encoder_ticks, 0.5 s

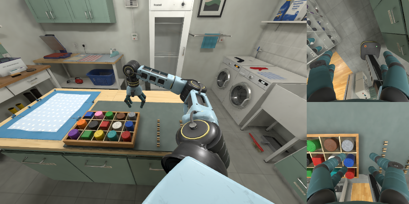R joints 58 75 -45 99 -96 104 -10, 448 -424 185, 1 0 -100, -86 -50 -1, 52, tips 19 -34 131, 19 34 131, -19 34 131, -19 -34 131. L joints 134 67 -103 112 -63 109 -43, 382 285 339, 0 0 -100, 0 -100 0, 112, tips 19 66 131, 19 -66 131, -19 -66 131, -19 66 131. Torso joints 732. Base. Head -57 38. Camera 99 -74 584, 42 -66 -62, -84 -54 0
2713,2906,1535,3175,956,3234,1930,52,19,-34,131,19,34,131,-19,34,131,-19,-34,131,3577,2808,873,3317,1330,3290,1564,112,19,66,131,19,-66,131,-19,-66,131,-19,66,131,732,0,0,2048,1395,2483

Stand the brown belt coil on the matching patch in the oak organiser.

2671,3002,1543,3236,1015,3195,1921,53,19,-34,131,19,34,131,-19,34,131,-19,-34,131,3576,2807,873,3317,1329,3289,1563,112,19,66,131,19,-66,131,-19,-66,131,-19,66,131,732,0,0,2048,1396,2483
